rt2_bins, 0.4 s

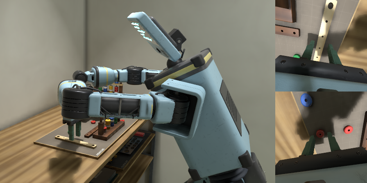R 653 -64 49, -1 0 -100, -100 1 1, 38. L 526 186 48, 0 0 -100, 5 100 0, 40. Base. Camera -96 1140 573, 32 -91 -26, -94 -34 5

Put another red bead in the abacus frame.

0 128 128 127 128 128 128 168 128 128 128 128 128 128 163 128 128 128
